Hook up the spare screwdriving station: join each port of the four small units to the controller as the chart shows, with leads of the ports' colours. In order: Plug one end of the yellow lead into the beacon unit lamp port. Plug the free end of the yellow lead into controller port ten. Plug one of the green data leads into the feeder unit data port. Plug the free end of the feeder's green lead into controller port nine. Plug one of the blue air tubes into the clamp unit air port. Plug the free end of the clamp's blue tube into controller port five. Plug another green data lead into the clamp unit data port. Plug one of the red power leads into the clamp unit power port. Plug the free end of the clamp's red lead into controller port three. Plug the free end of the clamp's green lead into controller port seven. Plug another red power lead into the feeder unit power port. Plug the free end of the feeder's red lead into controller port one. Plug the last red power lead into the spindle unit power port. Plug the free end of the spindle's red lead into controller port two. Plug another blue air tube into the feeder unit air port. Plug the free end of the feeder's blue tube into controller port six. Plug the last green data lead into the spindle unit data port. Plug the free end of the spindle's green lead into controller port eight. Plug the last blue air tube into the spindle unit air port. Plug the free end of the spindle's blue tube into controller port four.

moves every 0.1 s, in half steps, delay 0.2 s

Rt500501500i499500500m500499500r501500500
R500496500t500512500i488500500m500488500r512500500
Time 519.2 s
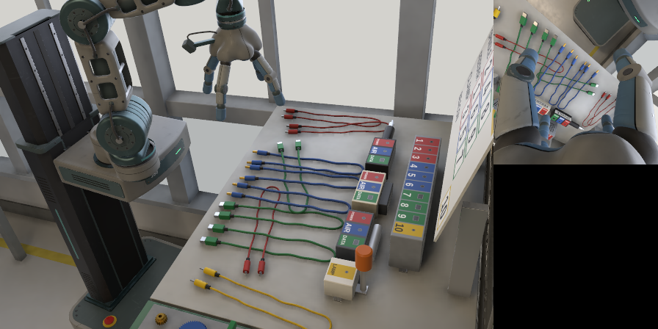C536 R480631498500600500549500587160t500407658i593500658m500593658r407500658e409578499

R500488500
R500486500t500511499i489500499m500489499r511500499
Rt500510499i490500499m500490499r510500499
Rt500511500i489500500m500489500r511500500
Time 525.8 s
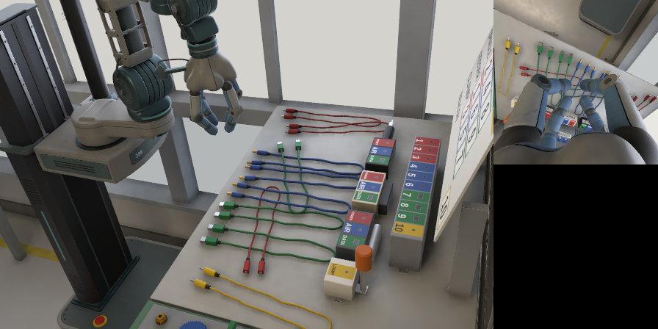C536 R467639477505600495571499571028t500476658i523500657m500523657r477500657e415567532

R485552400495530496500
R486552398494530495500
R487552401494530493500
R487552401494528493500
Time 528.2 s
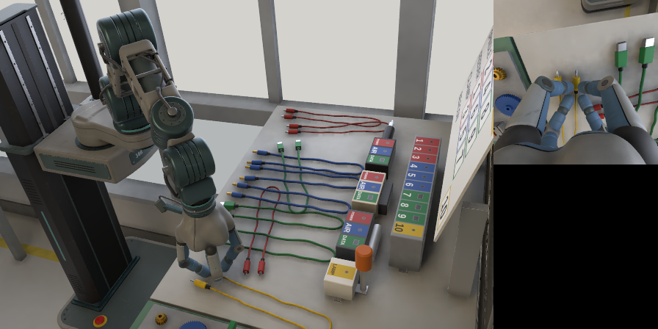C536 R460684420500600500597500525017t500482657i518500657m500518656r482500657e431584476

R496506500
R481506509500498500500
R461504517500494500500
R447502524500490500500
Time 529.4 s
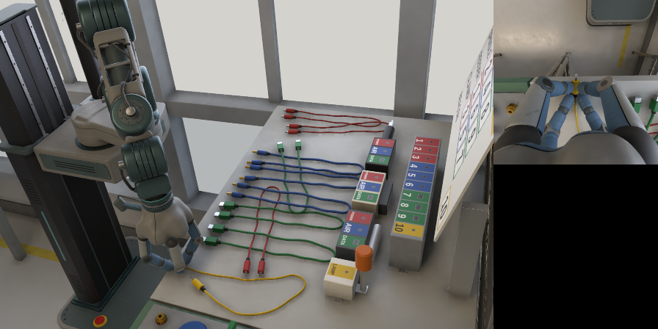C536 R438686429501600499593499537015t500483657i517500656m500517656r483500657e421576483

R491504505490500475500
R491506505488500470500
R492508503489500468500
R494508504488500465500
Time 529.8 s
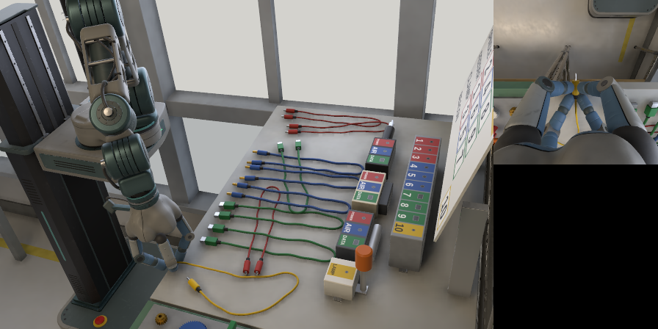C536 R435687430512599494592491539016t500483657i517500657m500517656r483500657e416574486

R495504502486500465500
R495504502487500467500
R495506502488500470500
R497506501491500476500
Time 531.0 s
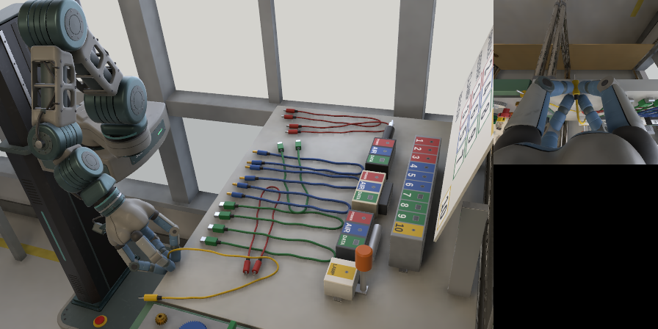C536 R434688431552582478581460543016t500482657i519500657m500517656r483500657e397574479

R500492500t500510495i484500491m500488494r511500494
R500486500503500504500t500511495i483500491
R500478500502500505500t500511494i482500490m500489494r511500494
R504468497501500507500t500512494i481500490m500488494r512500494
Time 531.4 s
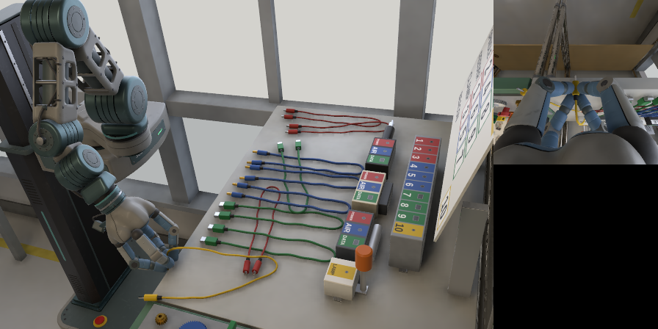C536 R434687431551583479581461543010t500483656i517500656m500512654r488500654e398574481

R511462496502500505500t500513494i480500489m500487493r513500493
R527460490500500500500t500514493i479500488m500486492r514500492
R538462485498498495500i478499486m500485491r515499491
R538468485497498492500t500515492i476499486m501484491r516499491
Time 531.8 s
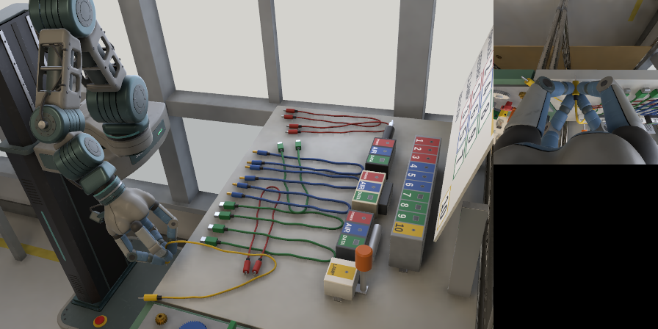C536 R435681430548585480583463542009t500484656i516500656m500512654r488500654e402571488

R531476486497500492500t500516491i475499485m501483490r517499490
R519486493i474499484m501483489r517499489
Rt500517490i473499483m501482488r518499488
R500500500t500518490i472499482m501481488r519499488
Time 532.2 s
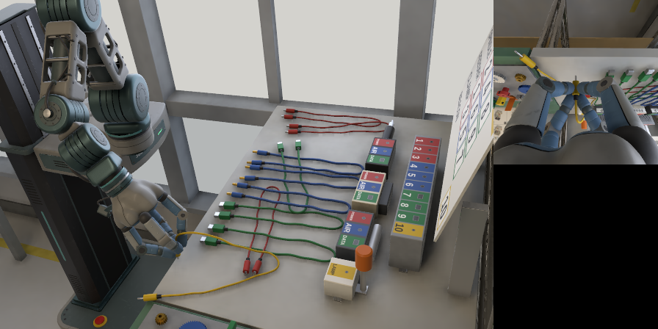C536 R442674427552583479581461543009t500484656i516500656m500511654r489500654e404570490

hold
R501498498i473500483m500479486r521500486
R509482495
R523464493
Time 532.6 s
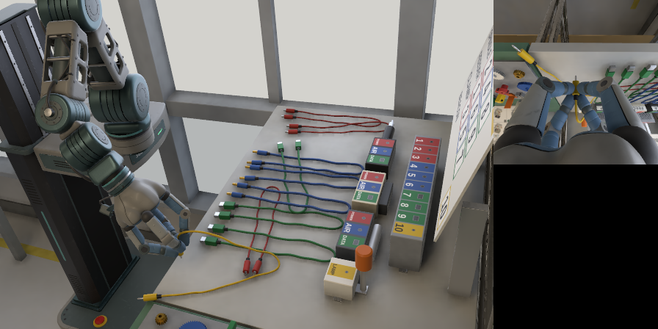C536 R443673427552582478581460543008t500484656i516500656m500511654r489500654e404570490

R545450488499500497500
R567448485498500495500
R586462485497500492500t500519489i471500481m500477484r523500484
R598478489496500489500t500521487i468500478m500474481r526500481
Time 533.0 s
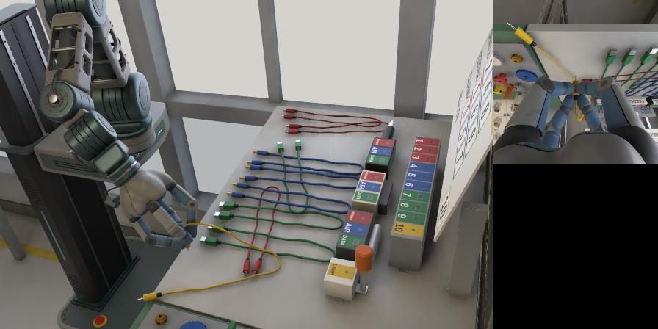C536 R450665425553582478580459543008t500484656i516500656m500511654r489500654e406569493

R603488489494500488500t500524485i465500474m500471478r529500478
R603492489494500488500i464500473r529500477
R603494489495500487500t500525484i463500473m500470477r530500477
R602496486496500489500
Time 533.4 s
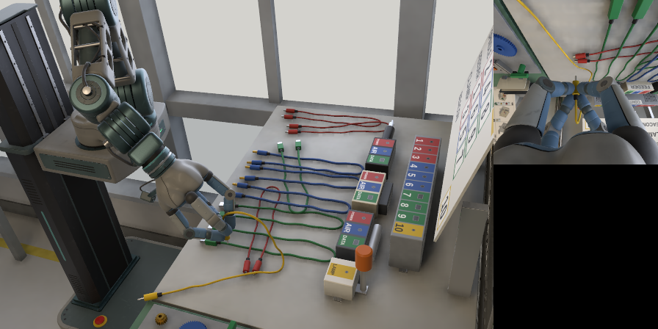C536 R471660422559577476577455545007t500484656i516500656m500511654r490500653e413571492

R599498483495500491500
R593500482495500491500
R585502478497502492500
R582506472498502495500
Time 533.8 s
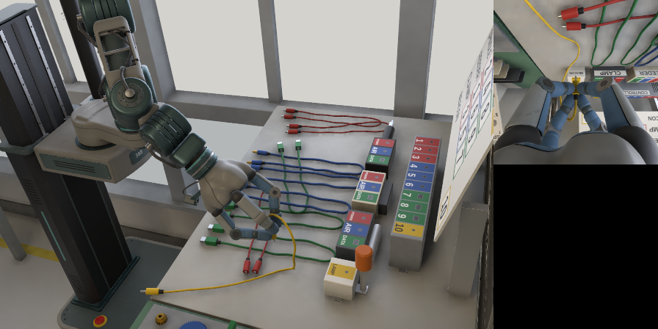C536 R493659419564572475574451546007t500484656i516500656m500510653r490500653e422574488

R579510469
R573514468
R558518472
R542522478
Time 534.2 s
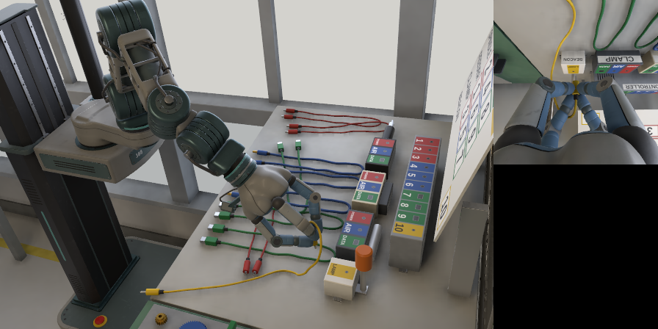C536 R510661413566571474573449546007t500484656i516500656m500510653r490500653e431581482

R528526482
R519526487
R510518494t500523486i466500476m500473480r527500480
Rt500518490i473500483m500480487r520500487
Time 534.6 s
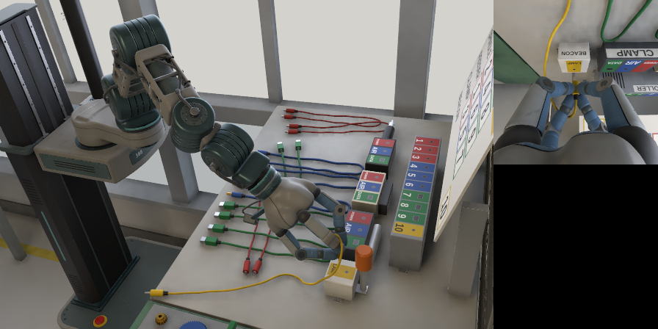C536 R519666409566570474573449546007t500484656i516500656m500510653r490500653e437588476

Rt500517490
hold
hold
R504504497500500504500
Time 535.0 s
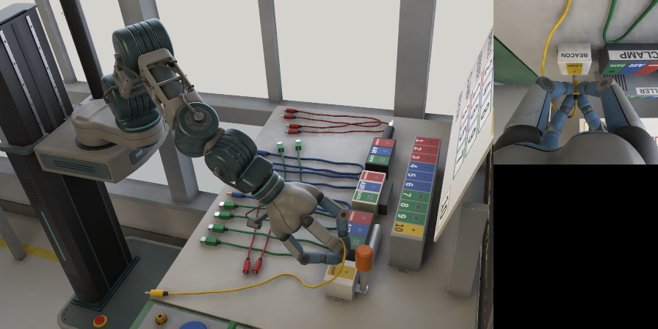C536 R520667408566570474573449546008t500484656i516500656m500511654r490500654e438589475

R507506494503500508500
R507508494505500509500
R505508494503500508500
R504508495
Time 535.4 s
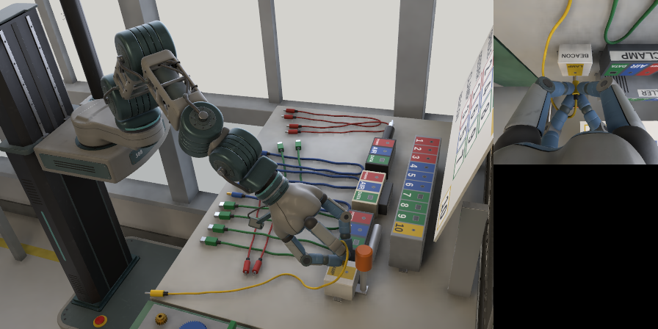C536 R521668407563573475574451545008t500484656i516500656m500511654r490500654e439590474

R503510499
R503508499
R503504499
R505504498
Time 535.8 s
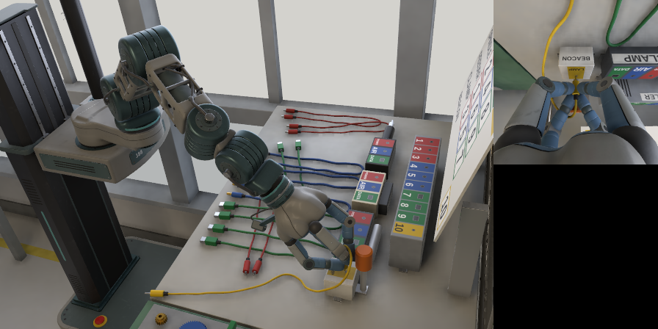C536 R522670407561575475576453545008t500484656i516500656m500511654r490500654e440592473

hold
R501506498
R498510499t500520488i469500479m500476483r524500483
Rt500519489i471500481m500478485r522500485
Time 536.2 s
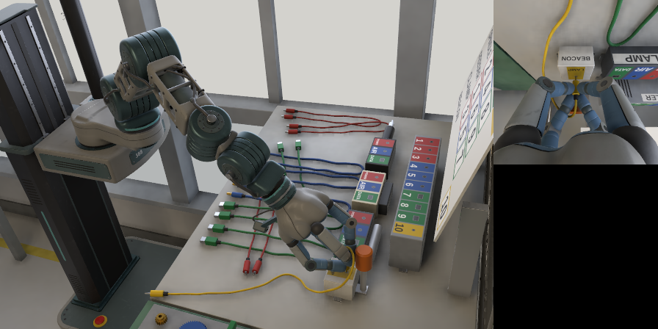C536 R522671406562575475576453545008t500484656i516500656m500511654r490500654e441593473

Rt500521487i468500477m500475481r526500481
Rt500524485i465500474m500471478r529500478
Rt500525484i463500472m500470476r530500476
R500506500
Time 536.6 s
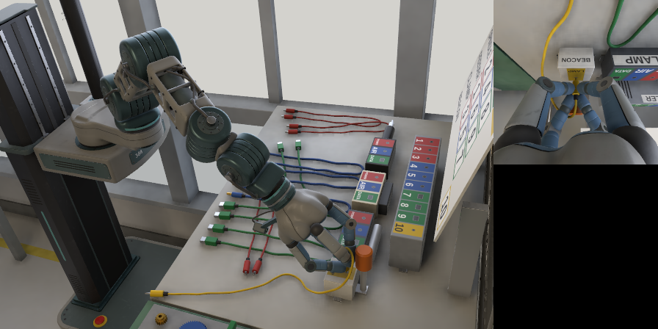C536 R522671406562575475576453545007t500484656i516500656m500511653r490500654e441593473

R503514499
R504522497
R506528496
R505530498
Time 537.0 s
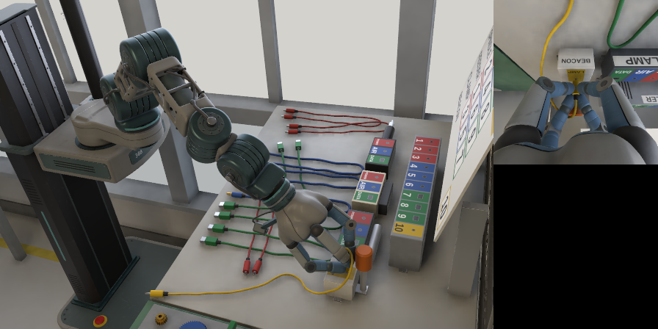C536 R522672406562574475576453545007t500484656i516500656m500510653r490500653e441594473

R505530498
R504522497
R501514498
R498508499502500501500
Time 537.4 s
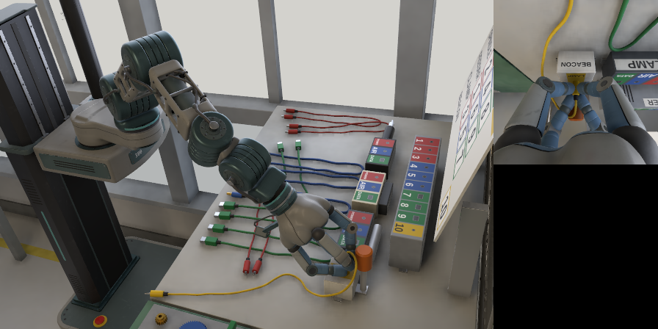C536 R523674406562574475575453545007t500485656i516500656m500511653r490500653e442595472

R498502499
R497496501
R497496501
hold
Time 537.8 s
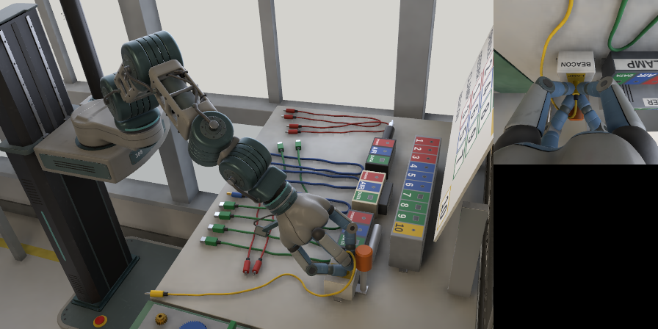C536 R523674406561575476576453545007t500484656i516500656m500510653r490500653e442595472

R498496499
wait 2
R498500499
R500504500i464500473m500471477r529500477
R500502500t500517490i473500482m500479486r520500486
R500500500t500503498i492500495m500498498r502500498
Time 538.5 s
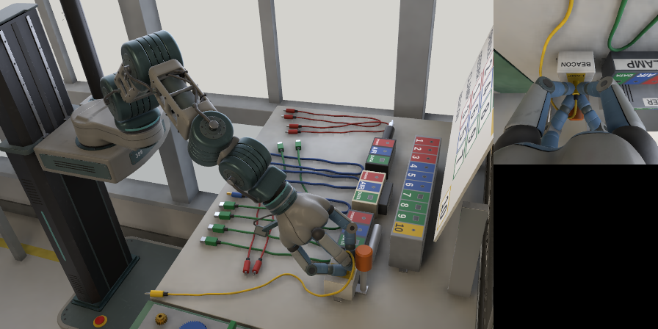C536 R522674406561575476576453545007t500484656i516500656m500510653r490500653e442595472

Rt500492502i507500501m500512504r487500504
Rt500491501i509500501m500515504r485500504
Rt500491502i509500502m500516504r484500504
R501496498t500496501i505500501m500514503r492500502
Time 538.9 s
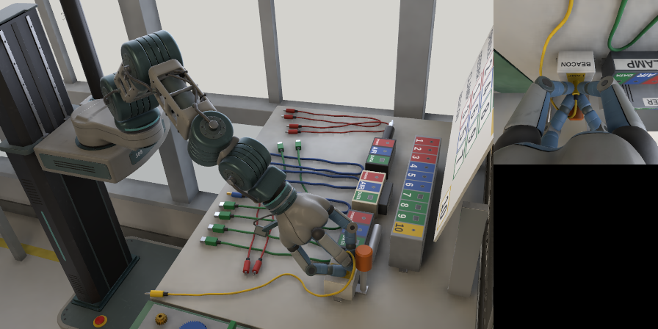C536 R522674406561575475576453545011t500482656i518500656m500513654r487500654e442595472

R496486500m500513504r498500501
R489476504r501500500
R481468509m500503501
R473462511501500503500t500501500m500498499r502500500
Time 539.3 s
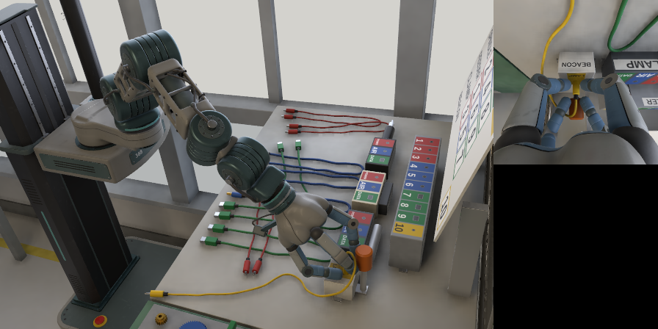C536 R522673406561575475576453545033t500475658i525500657m500527658r474500658e441594472

R450466507500498509500t500504498i495500498m500491496r506500497
R425474504500496518500t500501500i499500500m500494499r501500500
R406486502502494523500
R400496501502492528500
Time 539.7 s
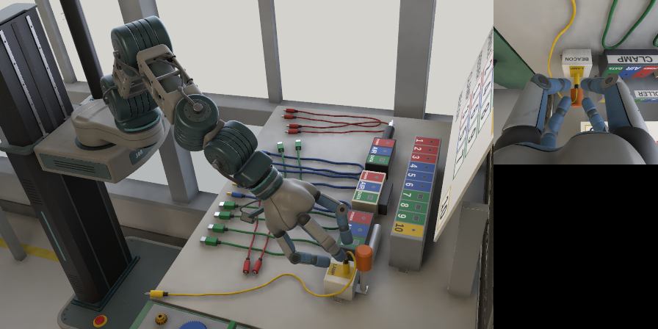C536 R515666408560576476577455545033t500476657i525500657m500528658r476500657e437587476

R396500500502492529500
R394500501502492529500
R394500501502492529500
R394502499502494529500e482488516
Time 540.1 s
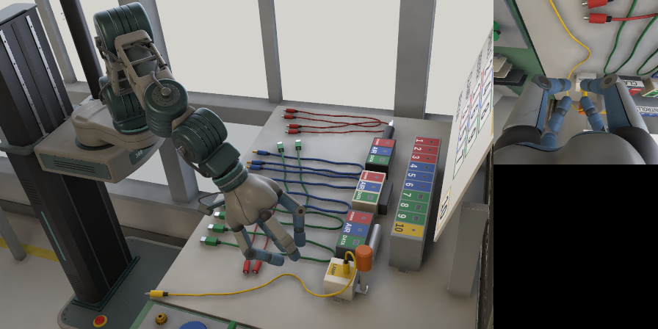C536 R494664409546586478582469549030t500476658i524500657m500524658r476500658e429581479

R394502499501494531500
R395502502501492531500
R395502502502492529500
R396504500503494530500
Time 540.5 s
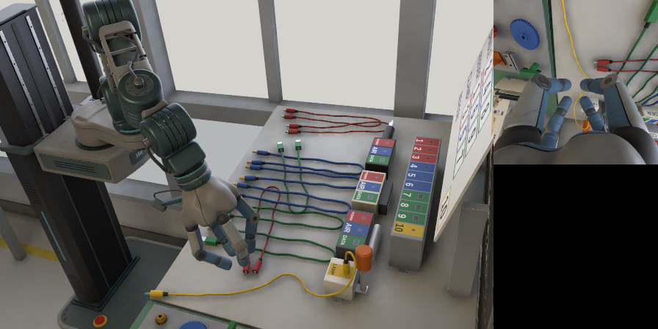C536 R471664409528594481584486553030t500476658i524500657m500524658r476500658e424577482

R402516500507494528500
R411534500511496523500
R426552498516498517500
R444560498519498511500
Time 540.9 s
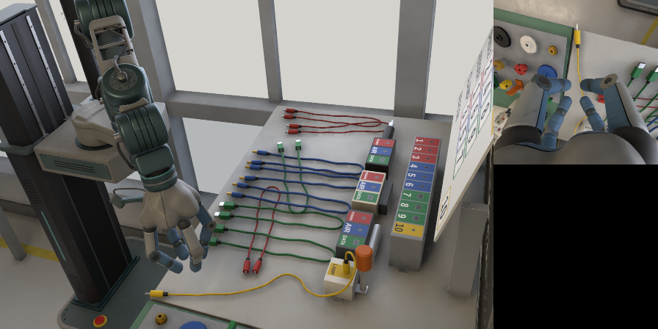C536 R449666409510598484582501557030t500476658i524500657m500524658r476500658e421576483

R463554498516498508500
R476542500514500504500
R487522499508500502500
hold
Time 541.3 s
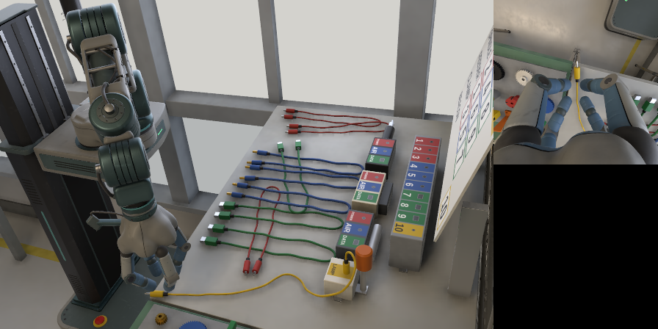C536 R436677409501600496581501559030t500476658i524500657m500524658r476500658e418580474

hold
hold
hold
R499506502t500506500i496500501m500494500r506500500
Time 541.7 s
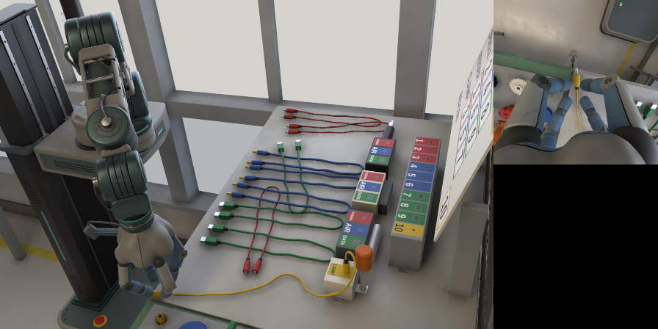C536 R434680409501600500581499559030t500476658i524500657m500524658r476500658e418582471

R499512502i496500501
R499514502t500506500i495500500m500494500r506500500
R499514502500498500500t500503499i496500499m500497499r503500499
R499514502m500498500r501500500
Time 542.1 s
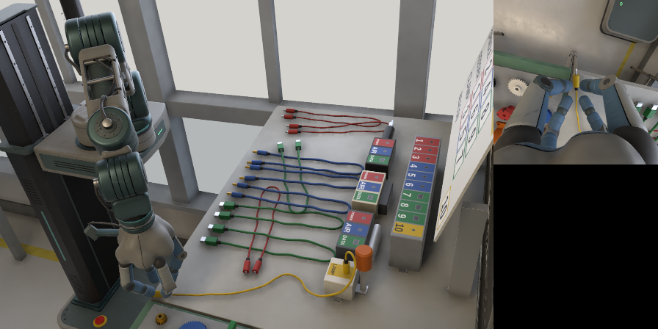C536 R434681410500600500581500559022t500480658i522500658m500521658r480500658e418582471

R499514502i498500500
R500512500
R500510500
R500508500
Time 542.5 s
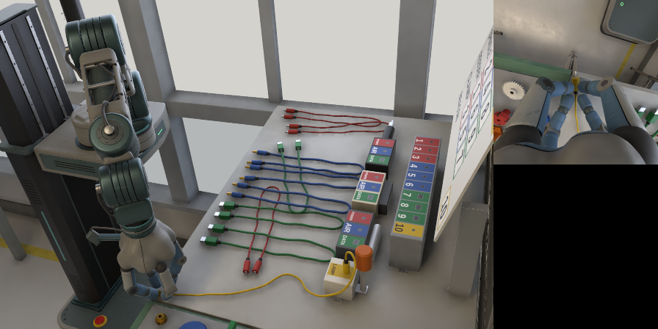C536 R434684410500600500580499560015t500483657i518500657m500518658r482500658e418583470

R499506502
R498506508500506500500t500499501
R494504517500516500500
R489504528500524500500
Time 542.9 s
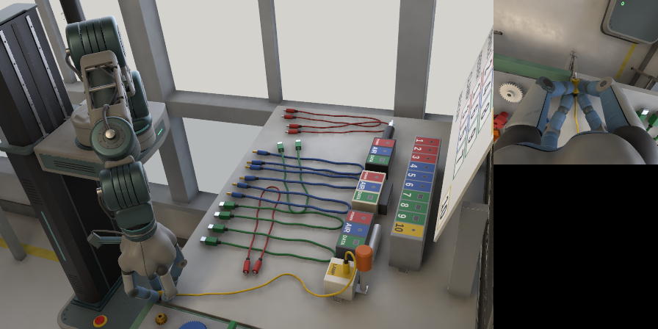C536 R434686410500600500580500560015t500483657i517500658m500517658r482500658e418583470

R486504533500528500500
R486504531499526497500
R488506525500520491500
R489506515495510482500
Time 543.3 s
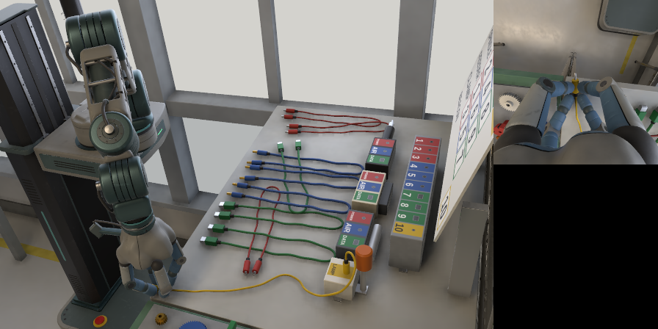C536 R432686414501600499588500547015t500483657i518500658m500517658r482500658e418581473

R488504506490504473500i500500499
R489504504487500467500i499500499
R491506505488500465500
R494506504488500465500
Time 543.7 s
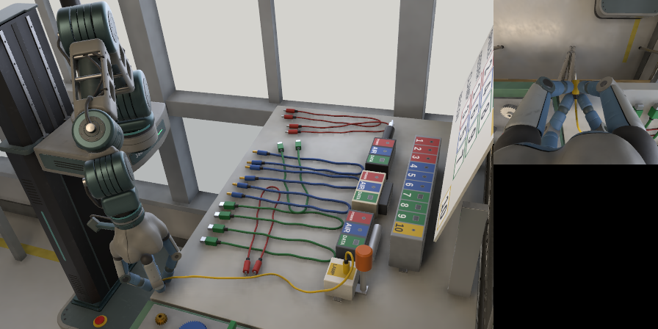C536 R430687418512599495592491539017t500482658i518500658m500517658r482500658e413578477

R495506502487500467500
R495506502487500467500t500501499m500501499
R496506503488500470500i498500499
R497504501491500476500m500501500
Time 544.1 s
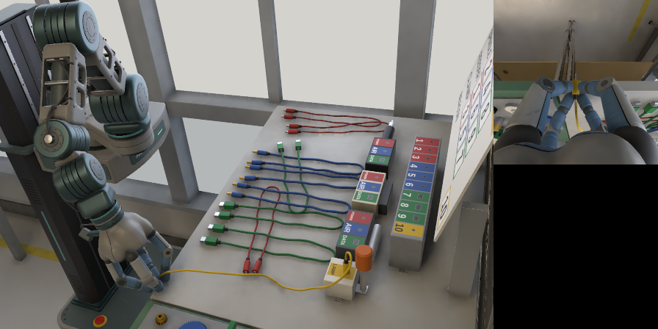C536 R429688418536592485587473541016t500481658i518500658m500517658r482500658e403576477

R497502501494500484500
R500502500495500491500t500502499
Ri497500499
Rm500499500
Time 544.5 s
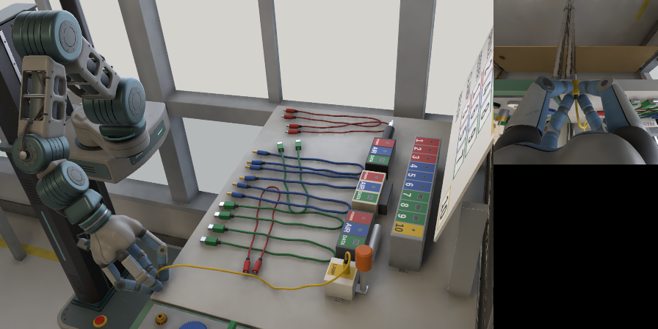C536 R429688418551583479582461543018t500481658i519500657m500518657r482500658e395578473

hold
R500500500t500501500i499500500m500495500r506500500
R500498500t500499500
R500494500502500501500i500500499m500495500r506500500
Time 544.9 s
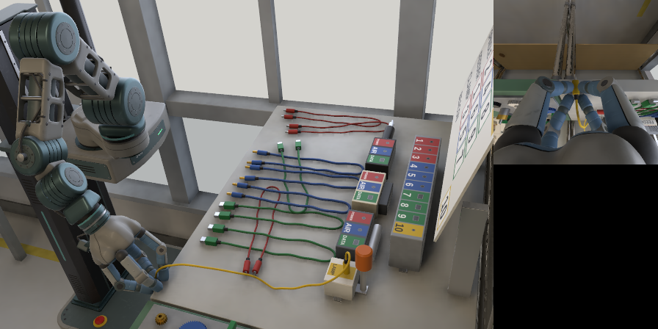C536 R429688418552582478581460543017t500482657i518500657m500518657r482500658e394578473

R500494500i499500500m500495500r506500500
R500492500501500503500t500501500i498500499m500499499r502500499
R500486500502500505500t500511495i483500492m500484491r516500490
R502478501502500505500t500521489i469500481m500472480r529500479
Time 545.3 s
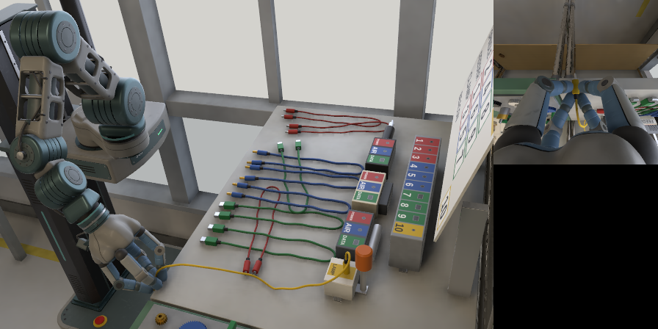C536 R429687418552583478581460543014t500480658i519500658m500514658r487500658e395578474

R505468498502500505500t500519489
R509462495504500506500m500476483
R525460490500498500500m500475483
R538462485496498494500
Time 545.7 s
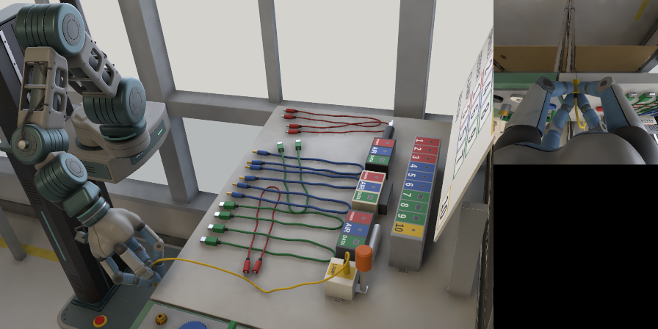C536 R429683418549585479583463542007t500483656i517500657m500509655r491500656e397575478

R539468483497500492500
R532476489499500493500
R517486492498500495500
hold
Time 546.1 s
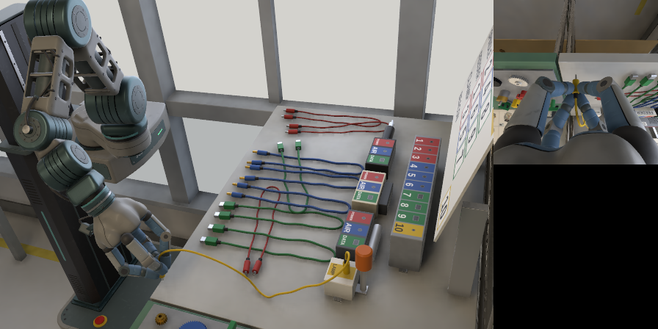C536 R435675416551584479582461543006t500484656i517500657m500509655r491500656e400574480

R500500500
hold
R503498499
R511480496
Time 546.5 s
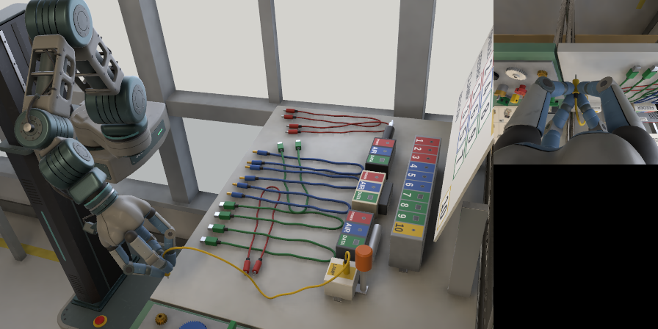C536 R438673415553582478581460543006t500484656i517500657m500509655r491500656e401574480

R525460494
R548446496
R572442498
R591456508499500497500t500519489i469500480m500474481r528500480
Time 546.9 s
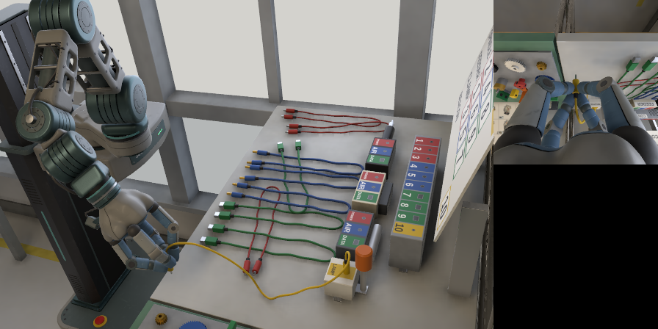C536 R441668414552582478581460543006t500484656i517500657m500509655r491500656e402573482

R601470516t500522487i466500476m500470477r531500476
R605478521t500518490i471500482m500475483r526500482
R607480522499500497500t500519489i469500480m500474481r528500480
R605482521497500496500t500518490i471500482m500476483r526500482
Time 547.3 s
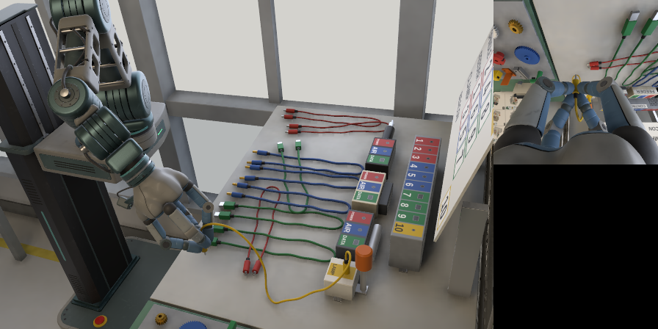C536 R461659416553582478580459543006t500484656i517500657m500509655r491500656e410572488

R604482523
R606482523t500519489i469500480m500474481r528500480
R606482523499500497500t500518490i471500482m500475483r526500482
R604482523497500496500
